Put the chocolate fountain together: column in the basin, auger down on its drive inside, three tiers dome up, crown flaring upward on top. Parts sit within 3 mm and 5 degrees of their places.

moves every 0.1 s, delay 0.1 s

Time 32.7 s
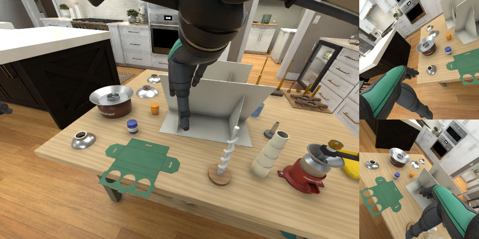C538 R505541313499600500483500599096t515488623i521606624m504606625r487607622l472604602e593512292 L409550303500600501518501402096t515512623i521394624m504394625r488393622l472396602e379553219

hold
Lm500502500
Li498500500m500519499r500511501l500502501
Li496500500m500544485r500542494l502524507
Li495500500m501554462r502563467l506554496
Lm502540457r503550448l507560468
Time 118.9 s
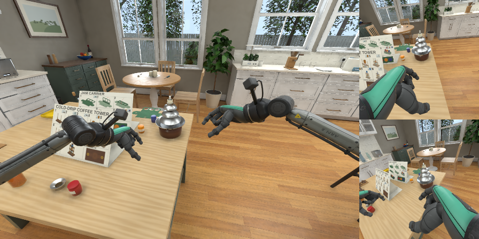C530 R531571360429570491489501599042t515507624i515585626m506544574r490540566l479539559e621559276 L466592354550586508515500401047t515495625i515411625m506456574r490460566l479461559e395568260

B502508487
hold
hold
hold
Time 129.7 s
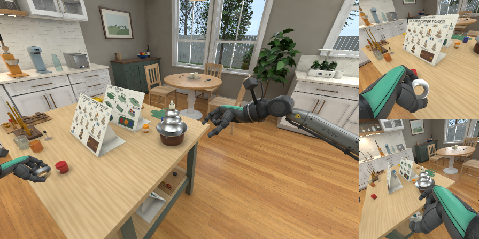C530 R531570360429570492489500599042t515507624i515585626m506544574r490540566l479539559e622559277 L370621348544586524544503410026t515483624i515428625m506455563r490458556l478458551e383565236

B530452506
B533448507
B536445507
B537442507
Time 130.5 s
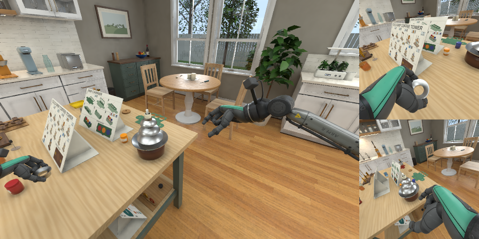C530 R530571359428569491489501599042t515507624i515585626m506544574r490540566l479539559e619559275 L370620348544587524544503410026t515483624i515428625m506455563r490458556l478458551e381565234

B526459505
B521466504
B516475503
B510484502
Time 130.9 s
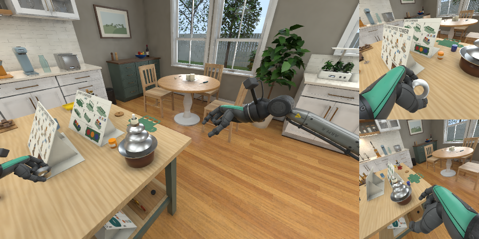C530 R530571359428569491489501599042t515507624i515585626m506544574r490540566l479539559e619559275 L370620348544587524544503410026t515483624i515428625m506455563r490458556l478458551e381565234

hold
hold
hold
hold
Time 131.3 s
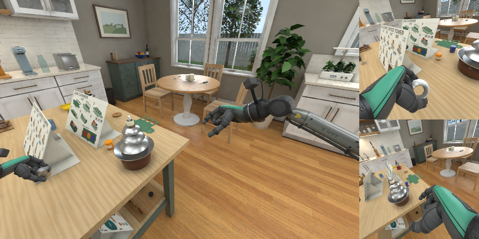C530 R530571359428569491489501599042t515507624i515585626m506544574r490540566l479539559e620559275 L370620348544587524544503410026t515483624i515428625m506455563r490458556l478458551e381565234

hold
hold
hold
hold
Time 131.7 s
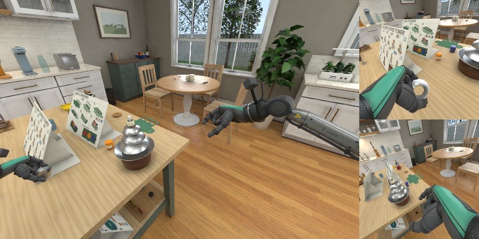C530 R530571359428569491489501599042t515507624i515585626m506544574r490540566l479539559e620559275 L370620348544587524544503410026t515483624i515428625m506455563r490458556l478458551e381565234

hold
hold
L502498501
L512490507
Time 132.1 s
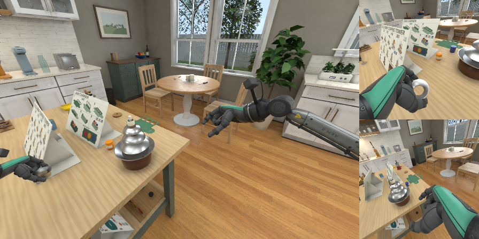C530 R530571359429569491489501599042t515507624i515585626m506544574r490540566l479539559e620559276 L370620348544587524544503410026t515483624i515428625m506455563r490458556l478458551e382565235

L523481513500499500500
L532473518
L536470520500499500500
L537468522500498500500
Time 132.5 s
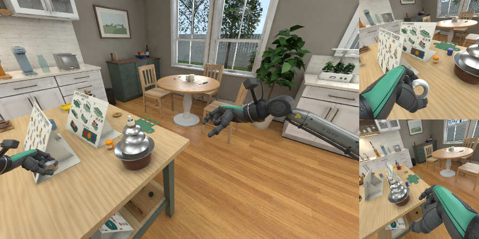C530 R530571359429569491489501599042t515507624i515585626m506544574r490540566l479539559e620559276 L378614353544587524545503411026t515483624i515428625m506455563r490458556l478458551e382564236

L537468522500498500500
L537467522500498500500
L537468522
L537468523500498500500
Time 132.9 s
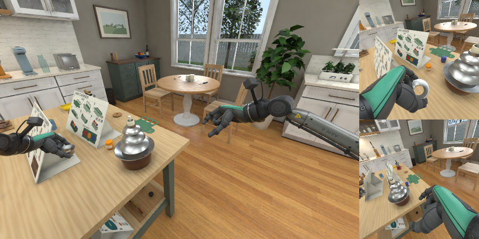C530 R530571359429569491489501599042t515507624i515585626m506544574r490540566l479539559e620559276 L393600362543587526547503412026t515482624i515428625m506455563r490458556l478458551e383562243

L537468523
L537469524501498501500e513493528
L537471525501498501500e515490530
L537474527500498500500e520492533
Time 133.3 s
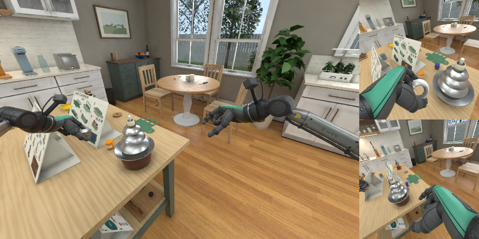C530 R530571359429569491489501599042t515507624i515585626m506544574r490540566l479539559e620559276 L409587372542587527549503413026t515482624i515429625m506455563r490458556l478458551e388561254

L538478529500498500500
L539483531500498500500
L539488533
L537493534501499500500
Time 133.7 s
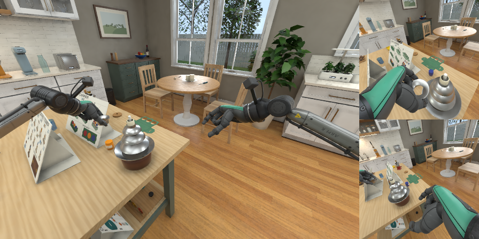C530 R530571359429569491489501599042t515507624i515585626m506544574r490540566l479539559e620559276 L425578385542587528552503415026t515483624i515429625m506455563r490458556l478458551e398558269

L534498534
L529502530501499500500
L523504524
L516504517
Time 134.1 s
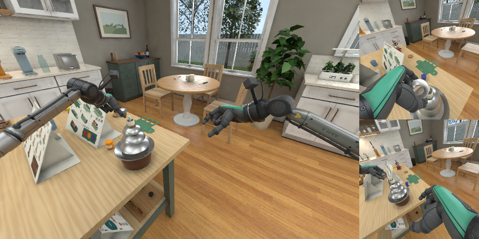C530 R530571359429569491489501599042t515507624i515585626m506544574r490540566l479539559e620559275 L439577399542586528553502415026t515483624i515429625m506455563r490458556l478458551e414555282

L510502512501499501500
L504501506
hold
hold
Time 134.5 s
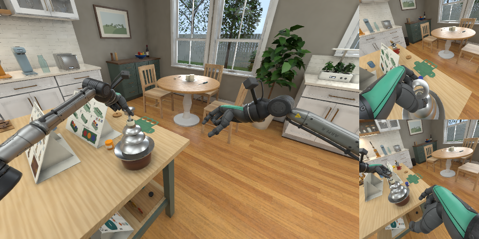C530 R530571359429569491489501599042t515507624i515585626m506544574r490540566l479539559e620559275 L444578404541587529553503415026t515483624i515429625m506455563r490458556l478458551e422553286

hold
L500500500
hold
hold
hold
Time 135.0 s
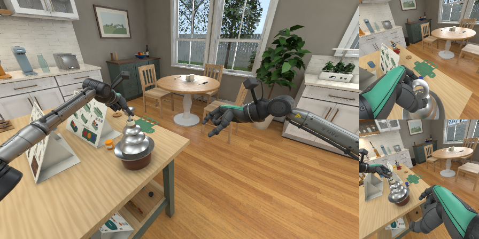C530 R530571359429569491489501599042t515507624i515585626m506544574r490540566l479539559e620559275 L444578404541587529553504415026t515483624i515429625m506455563r490458556l478458551e422553286

L499509500497500498500
L498518500495500496500
L499519501496500497500
L500513501
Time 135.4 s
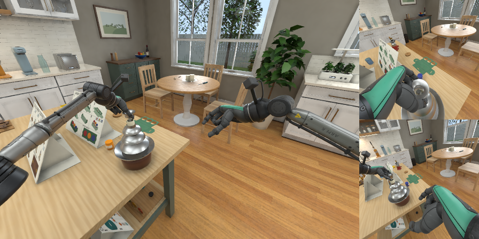C530 R530571359429569491489501599042t515507624i515585626m506544574r490540566l479539559e620559276 L444583404544586525553498415026t515483624i515429625m506455563r490458556l478458551e424553287

L500506500i502510499r500499500
hold
hold
hold
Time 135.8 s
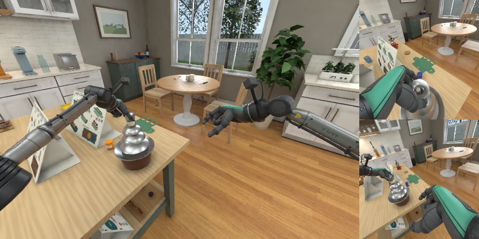C530 R530571359429569491489501599042t515507624i515585626m506544574r490540566l479539559e620559276 L444586405544586525553497415026t515483624i516428625m506455563r490457556l478458551e425554287

hold
L500500499500500499500
L499502498500500498500
L499503498501500498500
L500503499
L500502500
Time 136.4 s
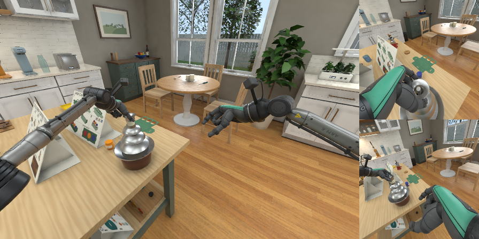C530 R530571359428569491489501599042t515507624i515585626m506544574r490540566l479539559e620559275 L443586404545585525553497415026t515483624i516428625m506455563r490457556l478458551e424555287

L500502500
L500503500
L500504500
L500505499
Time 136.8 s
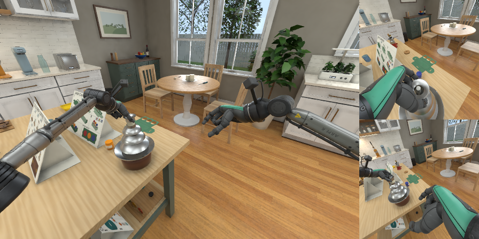C530 R530571359428569491489501599042t515507624i515585626m506544574r490540566l479539559e620559275 L443588404546585526553497415026t515483624i516428625m506455563r490457556l478458551e423556286

L500505499
L500505500
hold
hold
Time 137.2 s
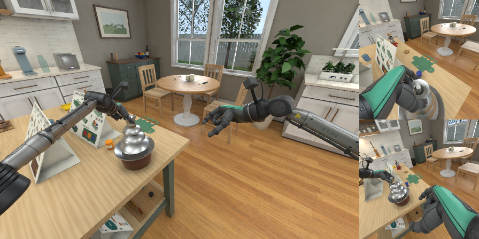C530 R530571359429569491489501599042t515507624i515585626m506544574r490540566l479539559e620559275 L443590404546585526553497415026t515483624i516428625m506455563r490457556l478458551e424557286

L500500499
Lt502489499i500510498
hold
hold
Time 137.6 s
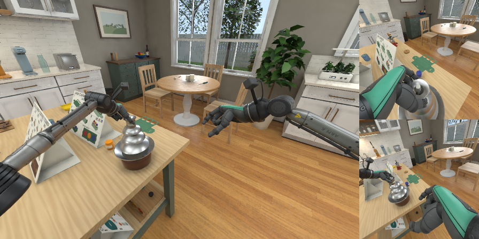C530 R530571359429569491489501599042t515507624i515585626m506544574r490540566l479539559e620559276 L443590404546585526553497415026t515482624i516428625m506455563r490457556l478458551e424557286

Lt501493499i501507499
L500499499t500498500i501502500
L499499499t499501500i501500500
L499498499t500501500i500499500
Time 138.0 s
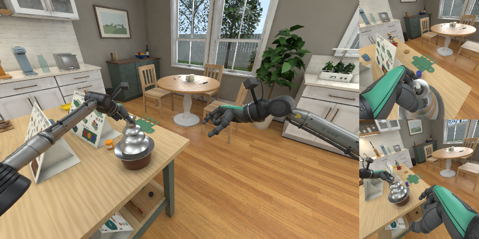C530 R530571359429569491489501599042t515507624i515585626m506544574r490540566l479539559e620559275 L443590404546585526553497415027t516483624i515427625m506455563r490457556l478458551e424557286

L499497499t500502500i500499500
L499496499t500502500i500498500
L499495499t500506500i500492500m500501502r500501502l500501501
L498495499t500513500i500485500m500501506l501502503
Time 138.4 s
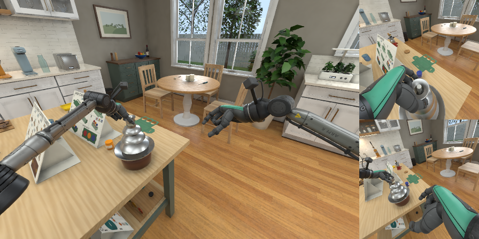C530 R530571359429569491489501599042t515507624i515585626m506544574r490540566l479539559e620559275 L443589404546585526553497415030t515485624i515425625m506455563r490457556l478458551e423557286

L497494498t500515500i500483500r500502506l501502506e495495499
L496492497m500500506r500501504l500500504
L489481494t500504500m500500506l500500502
L483469491r500500502l500500502
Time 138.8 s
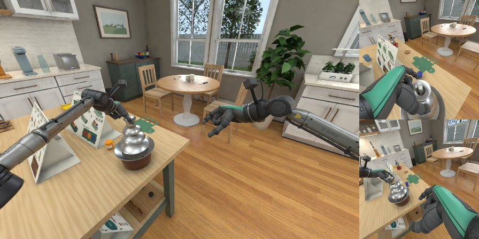C530 R530571359428569491489501599042t515507624i515585626m506544574r490540566l479539559e620559275 L442587403546585526553497415054t515500624i515407625m506456569r490459561l478460556e421556285

L478458488
L476454485m500500501r500500502
L475452484r500500502l501500501
L477454485499499500500r500500502
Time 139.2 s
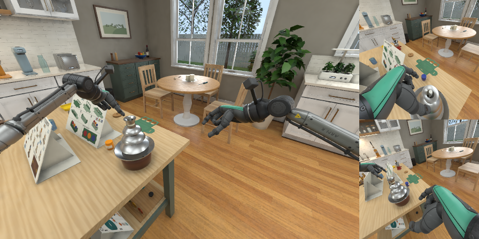C530 R530571359428569491489501599042t515507624i515585626m506544574r490540566l479539559e620559276 L433571398545585526554497416055t515501624i515406625m506456574r490459563l478460558e414551282

L481461487
L485468489r500500501l500501501
L489478492e493488496
L493485495
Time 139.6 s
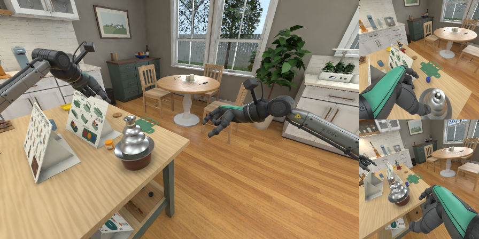C530 R530571359428569491489501599042t515507624i515585626m506544574r490540566l479539559e620559276 L425555393545585526554497416055t515501624i515406625m506456574r490459565l479460559e409545280

L496493497
hold
hold
hold
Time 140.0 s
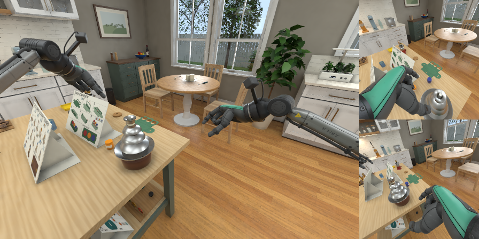C530 R530571359428569491489501599042t515507624i515585626m506544574r490540566l479539559e620559276 L423551391545585526554497416055t515501624i515406625m506456574r490459566l478461560e408542279

hold
hold
hold
hold
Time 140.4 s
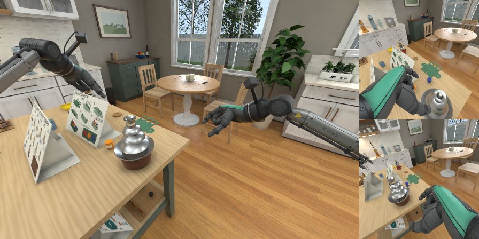C530 R530571359429569491489501599042t515507624i515585626m506544574r490540566l479539559e620559276 L423551391545585526554497416055t515501624i515406625m506456574r490459566l478461560e408542279

hold
hold
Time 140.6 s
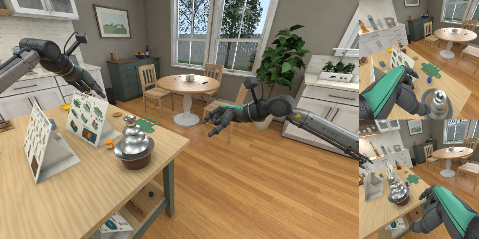C530 R530571359429569491489501599042t515507624i515585626m506544574r490540566l479539559e620559276 L423551391545585526554497416055t515501624i515406625m506456574r490459566l478461560e408542279

hold
hold
hold
hold
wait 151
done
